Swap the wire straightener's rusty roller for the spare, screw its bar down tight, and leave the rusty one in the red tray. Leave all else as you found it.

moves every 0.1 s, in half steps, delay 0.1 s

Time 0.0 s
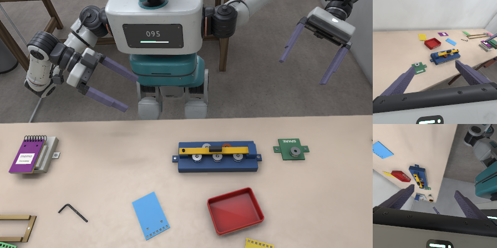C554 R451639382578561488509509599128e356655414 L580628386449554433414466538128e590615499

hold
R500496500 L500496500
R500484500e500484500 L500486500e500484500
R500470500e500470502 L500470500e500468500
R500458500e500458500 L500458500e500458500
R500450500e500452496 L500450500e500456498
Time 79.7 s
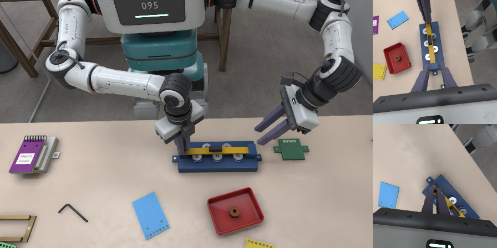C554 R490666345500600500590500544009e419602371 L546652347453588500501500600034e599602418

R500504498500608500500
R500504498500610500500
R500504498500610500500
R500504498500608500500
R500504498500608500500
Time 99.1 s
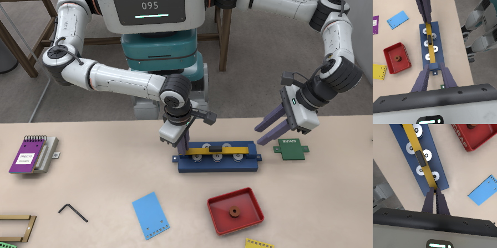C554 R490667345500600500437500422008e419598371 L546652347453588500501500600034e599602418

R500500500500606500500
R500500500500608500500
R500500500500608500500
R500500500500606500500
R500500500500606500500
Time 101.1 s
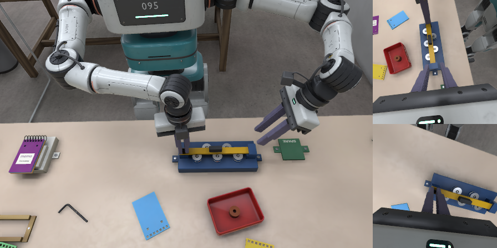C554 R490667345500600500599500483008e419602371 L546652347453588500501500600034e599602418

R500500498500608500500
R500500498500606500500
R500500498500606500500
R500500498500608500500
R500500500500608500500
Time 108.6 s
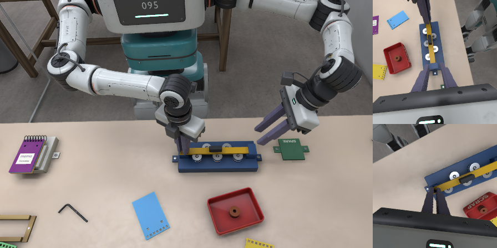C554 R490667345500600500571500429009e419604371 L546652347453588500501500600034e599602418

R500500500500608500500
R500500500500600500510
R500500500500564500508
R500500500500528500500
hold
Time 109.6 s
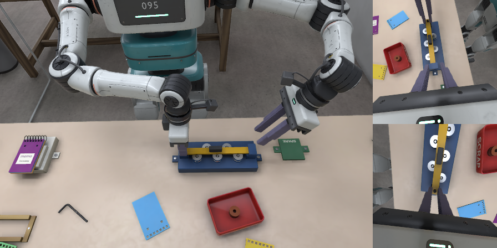C554 R490667345500600500496500400017e419606371 L546652347453588500501500600034e599602418

hold
R500500500500454500500
R500500500500408500500
R500500498500394500500
R500500498500394500500
R500500500500392500500
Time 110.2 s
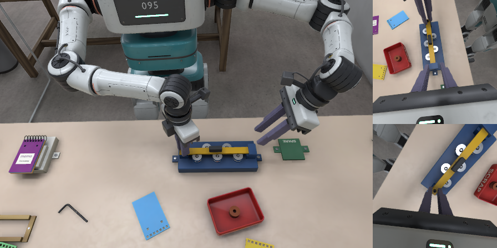C554 R490667345500600500573500431017e419604371 L546652347453588500501500600034e599602418

R500500500500392500500
R500500500500392500500
R500500500498392500500
R500500500498392500500
R500498500500392500500
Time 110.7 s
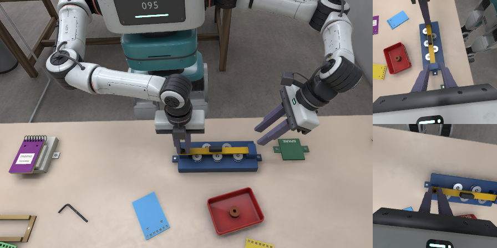C554 R490667345500600499598500517017e419602371 L546652347453588500501500600034e599602418

R500498500502392500500
R500500500500392500500
R500502500500392500500
R500500500500392500500
R500498500500392500500
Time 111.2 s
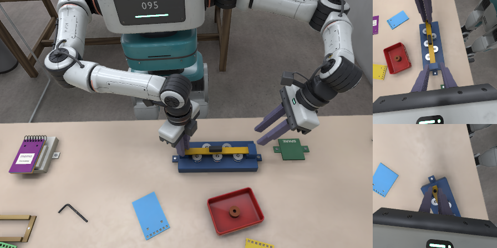C554 R490667345500600500535500593017e419600371 L546652347453588500501500600034e599602418

R500500500500398500483
R500500500500434500500
R500500500500472500500
hold
hold
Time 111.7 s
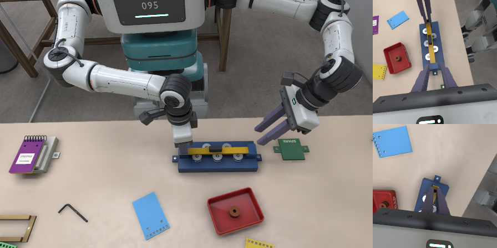C554 R490667345500600500484500599009e419600371 L546652347453588500501500600034e599602418

hold
hold
R500500500500546500500
R500500500500592500500
R500500500500606500500e498512502
R500500500500606500500
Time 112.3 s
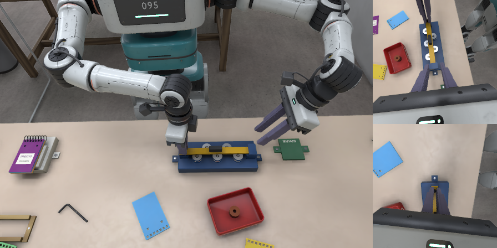C554 R490667345500600500538500593009e419601371 L546652347453588500501500600034e599602418

R500500500500608500500
R500500500500608500500
R500500500500608500500
R500500500500608500500
R500500500500608500500
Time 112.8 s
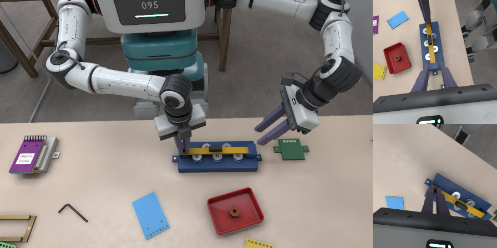C554 R490667345500600500600500505009e419602371 L546652347453588500501500600034e599602418

R500500500500608500500
R500500500500608500500
R500500500500608500500
R500500500500608500500
R500500500500608500500
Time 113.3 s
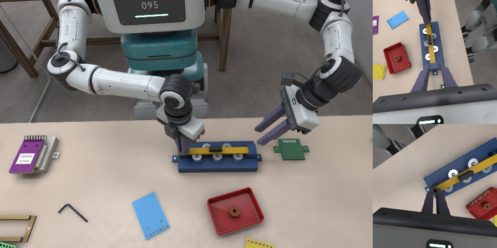C554 R490667345500600500564500423009e419604371 L546652347453588500501500600034e599602418

R500500500500608500500
R500500500500602500510
R500500500500568500508
R500500500500530500500
R500500500500510500500
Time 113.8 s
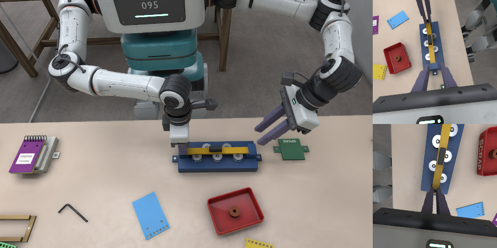C554 R490667345500600500498500400010e419605371 L546652347453588500501500600034e599602418

hold
hold
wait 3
R500488500
R498474498500498500527
R488462493498488502500
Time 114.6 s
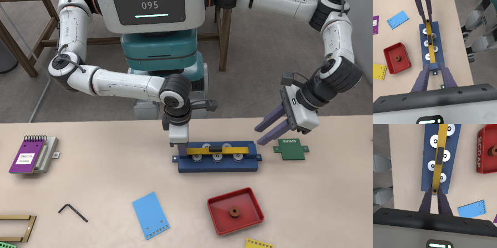C554 R490665345500600500496500400017e419604371 L546652347453588500501500600034e599602418

R473460484498476504500
R452474473498456506500
R434494463495440508500
R427504459493436508500
R427504457495434508500
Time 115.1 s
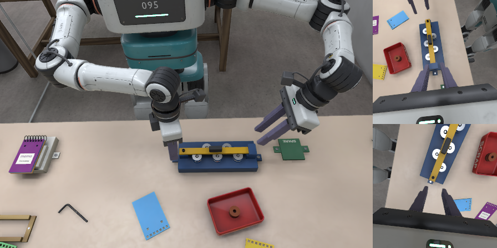C554 R478659338496600496534497406044e410599370 L546652347453588500501500600034e599602418

R427504457495432510500
R429504457493432510500
R429504457493434508500
R429504459493434508500
R431504457494434506500
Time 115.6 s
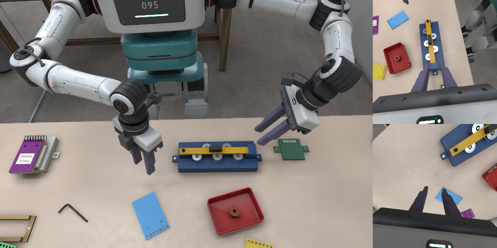C554 R458660326494599487583498445044e394598371 L546652347453588500501500600034e599602418

R431504457494432504500
R433504457492432501500
R433504459490434499500
R435504459490434497500
R435504459490432497500
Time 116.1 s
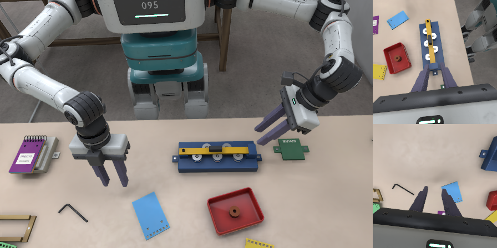C554 R439661314504597478600497506044e376599377 L546652347453588500501500600034e599602418

R435504459490432497500
R435504459490434497500
R434506461490434497500
R436514464490434497500
R448532470492446499500
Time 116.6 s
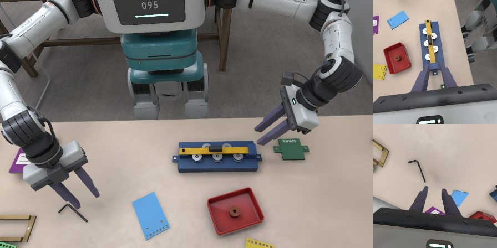C554 R420663303522595478577497564044e366602383 L546652347453588500501500600034e599602418

R463550477494460500500
R483546487496478500500
R494532498
R498516502
hold
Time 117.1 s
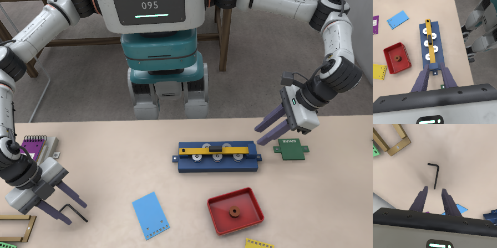C554 R414673300528594480558499581044e367607383 L546652347453588500501500600034e599602418

hold
hold
R500510500500500500478
R500522500
R502526500
R500524500
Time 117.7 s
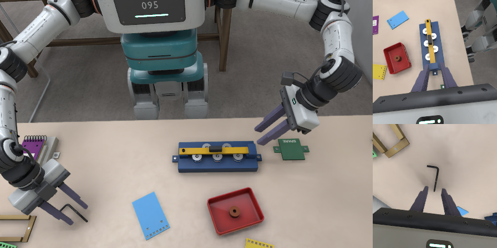C554 R414676300528594480559500581022e368608383 L546652347453588500501500600034e599602418

R500520500
R500516500
R500510500
hold
R502500500
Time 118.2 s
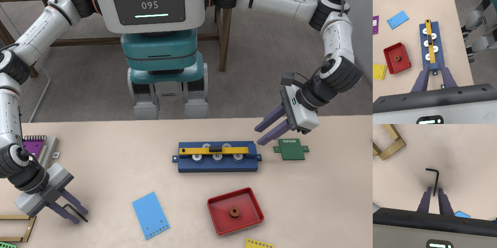C554 R413680300528594480559500581022e368610383 L546652347453588500501500600034e599602418

R502500500500500500478
hold
hold
hold
hold
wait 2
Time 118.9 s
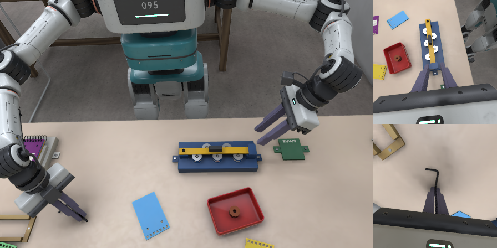C554 R414680300528594480559500581005e368610383 L546652347453588500501500600034e599602418

hold
R504490502
R508476505
R516452507
R525432510
R537418515502508502500
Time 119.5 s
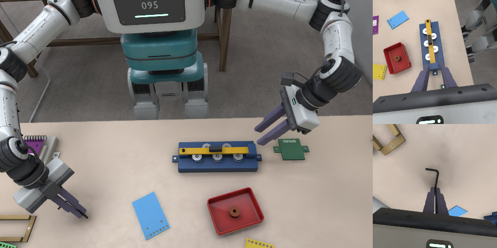C554 R417671301528594480559500581005e367606383 L546652347453588500501500600034e599602418

R547418521504518502500
R556440526510534503500
R564464530516550505500 L500500500502500500491
R566480531518560507500 L494498500506492502500
R566488533516562507500 L484492499514482507500
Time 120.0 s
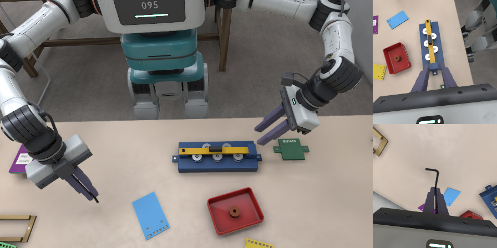C554 R435656309514597482587496549005e374598378 L545652347452588501497497600034e599602418

R564490532516560505500 L472486500523470512500
R564490532516560505500 L464480500529460514500
R564492532518562505500 L462478499533454516500
R566490535516562505500 L460478499533452516500
R568488535516562501500 L460478499535452516500
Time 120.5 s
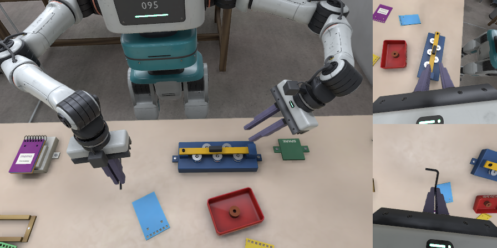C554 R451653318502600491600497498005e392594372 L536647347440580504464469588025e598603416

R568488535516562497500 L460478497535454516500
R570488533515562493500 L458478495533454518500
R572488533513560491500 L458478497533452518500
R572488533513560489500 L462478497535452516500e509494517
R572488533513562487500 L462478495535452516500e509492517
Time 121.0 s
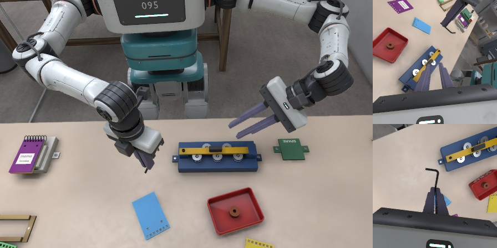C554 R470650327507600503582496442005e406593370 L525641346427568498440438550025e599603418

R574490531513562487500 L460478493533452516500e509496519
R574488531513560487500 L462478495533454516500e509494519
R572488531513558487500 L464478494535454518500
R566490527513556489500 L466480494533456516500
R551492520509544491500 L472486496525464512500
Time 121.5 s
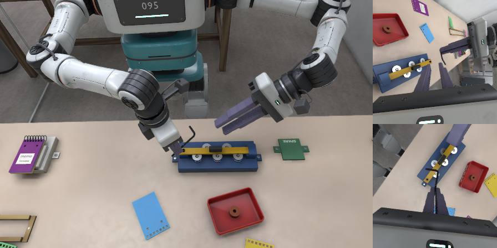C554 R490647336521597507537498407005e413595370 L514635344421559484440420499025e601601422

R533494514506528494500 L482490497517476509500
R516496505 L492494497508488505500
R504500500500504498500
L500500500500500500500
R498500500500500500500
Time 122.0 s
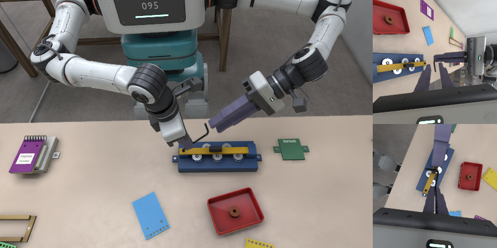C554 R495646338525597506524500403005e414595370 L512634344421557480444418486025e602601423

hold
hold
L492508499
L482514497500498502500
L474520494
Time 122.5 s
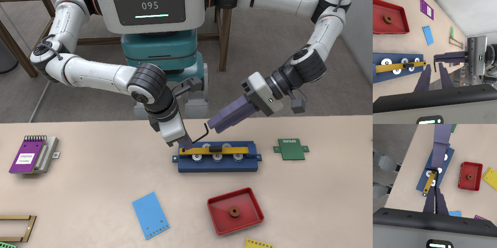C554 R495646338525597506525500403005e414595370 L510635343420557479445418486025e601601422

L468524492
L464526492
L464526492
L472520494
L480514495
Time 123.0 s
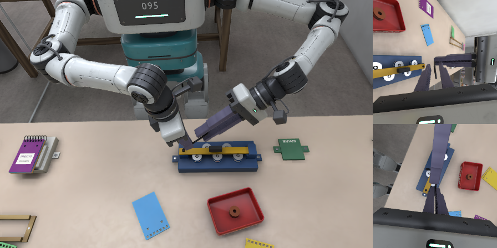C554 R495646337525597506525500403005e414595370 L501642341420557479445418486025e599604417

L490508497
hold
hold
L500498500500500500475
hold
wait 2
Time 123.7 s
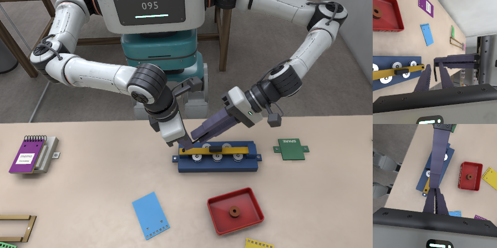C554 R495646337525597506525500403005e414595370 L500643341420557479445418486019e598605416

hold
hold
hold
hold
R500500500500500500521
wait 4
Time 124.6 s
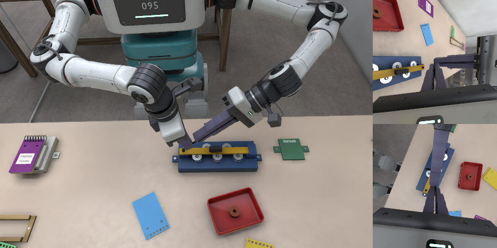C554 R495646337525597506525500403015e414595370 L500643341420557479445418486004e598605416

L500502500
hold
hold
R494496500
R486488499
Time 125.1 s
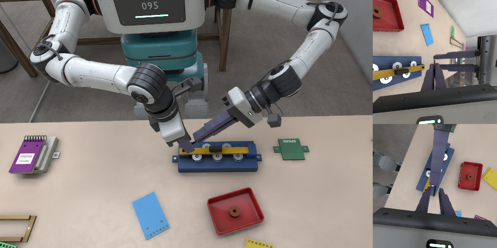C554 R495646337525597506525500403026e413595370 L500643341420557479445418486004e598605416

R466480498500500498525
R442478498500500496500
R420488497503500492500 L496500502502500494500
R406504496505500486500 L492504503503502486500
R400514493505500484500 L487508507506504474500
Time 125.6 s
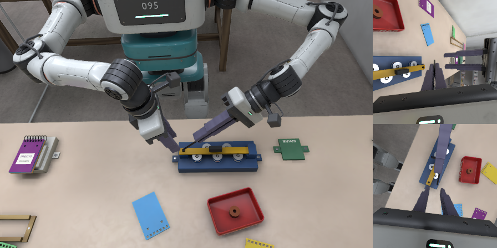C554 R477643336531595508525500403051e395597371 L499643341423561480441420485004e597604414

R398518493505500484500 L485512511509506462500
R404518495505500484500 L483514515509506457500
R410516496505500486500 L483514515509506455500
R430512497503498490500 L485512513507506454500
R454508497502498494500 L485510513507506454500e438450436
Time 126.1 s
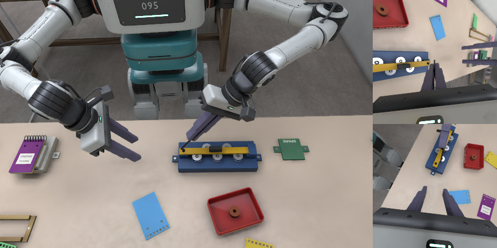C554 R453647335543590511524500403051e371604380 L495646344448585489417447483004e586595397

R476504498502500496500 L487512511509504461500
L491516509506504468500
L493518508504504478500
L498518504
L500514502500500498500
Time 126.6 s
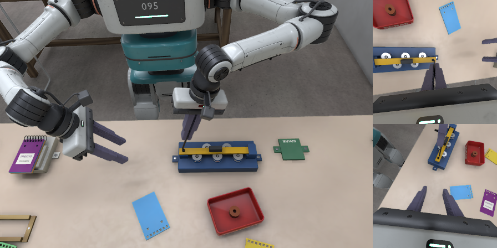C554 R449647335546588512525500403051e369605381 L492651347476597496404476485004e574588387

hold
hold
L498500500
hold
L500502500
L498506502
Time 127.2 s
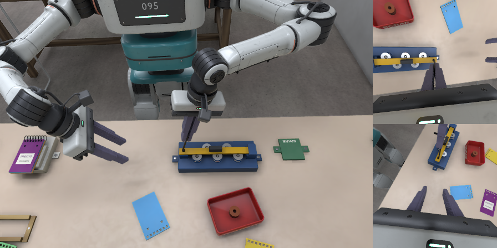C554 R449648335545588512525500403051e369605381 L492652347476597496404475485004e574589387

L498508502
L500508500
L502508500502500498500
L502504500502500494500
L498504500503500484500
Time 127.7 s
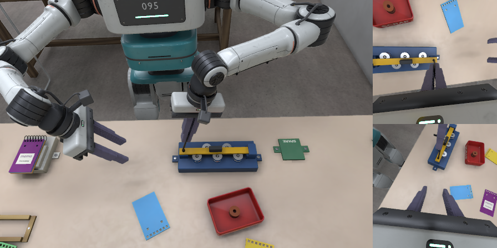C554 R449647335545588512525500403051e369605381 L492654347479598497404479484004e573589386

L492502497504500476500
L490504497504504472500
L488504497502510474500
L492504497501520480500
L496506498501530492500
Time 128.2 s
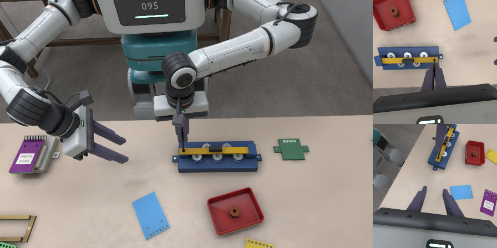C554 R449648335545588512525500403051e369605381 L490654347501600500400501496004e558584379

L500506498500536500500
R500500500 L502500498500536502500
L502500498500536502500
L500500498500538500500
L500500498498540500500
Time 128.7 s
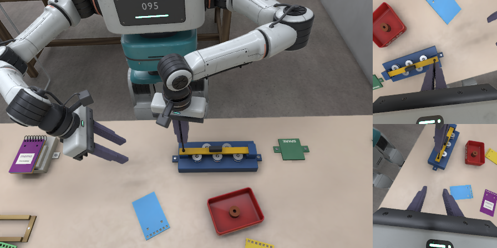C554 R449648335545588512525500403051e369605381 L490654347500600501403500525004e558585379

L500500498498538502500
L500500498500538502500
L500500498500540500500
L500500498498540500500
L500500498498540502500
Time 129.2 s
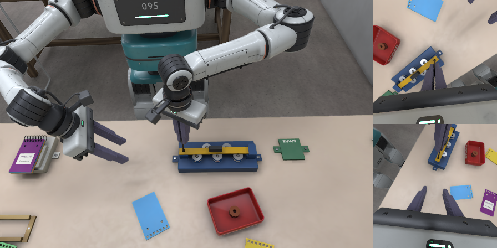C554 R449648335545588512525500403051e369605381 L491654347501600500420500559004e558586379

L500500498500532502500
hold
hold
hold
L498500498500516502500
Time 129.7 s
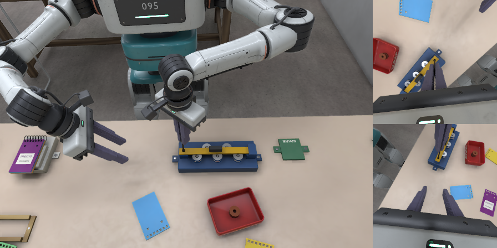C554 R449648335545588512525500403051e369605381 L491654346500600500426500567005e558586379

L498500498500526502500
L500500498500530502500
L498500498500528500500
L498500498500520500500
hold
